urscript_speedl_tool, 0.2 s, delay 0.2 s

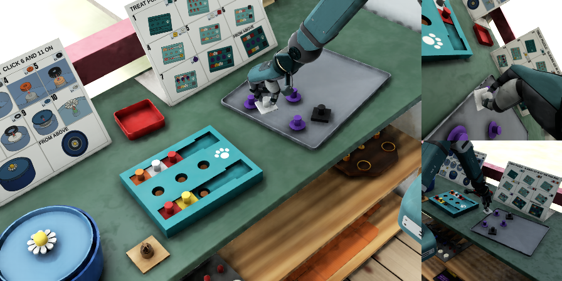R 59 879 1075, 9 98 16, -85 0 53, 7, tips 14 30 125, 16 61 126, 6 44 68. Camera 1785, -6 68 73, 100 9 0

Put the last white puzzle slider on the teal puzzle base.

speedl(in_tool([0.213, -0.030, -0.028, -0.05, -0.03, -0.39]), a=5)
rq_move(255)
set_thumb([0.000, 0.000, 0.000])
set_index([0.000, 0.000, 0.000])
set_middle([0.000, 0.000, 0.000])
